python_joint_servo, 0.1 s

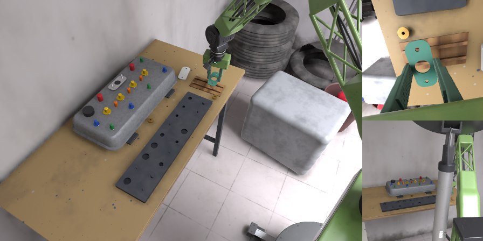R joints 9 45 102 0 33 -122, 859 -133 62, 0 0 -100, 92 39 0, 40. Torso joints 624. Camera 302 666 933, 44 -46 -77, -72 -70 0
arm.servo_j([0.165, 0.780, 1.779, 0.002, 0.582, -2.137])
arm.gripper.move(0.040)
torso.move(0.624)

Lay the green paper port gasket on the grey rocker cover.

arm.servo_j([0.117, 0.764, 1.708, -0.004, 0.671, -2.070])
arm.gripper.move(0.031)
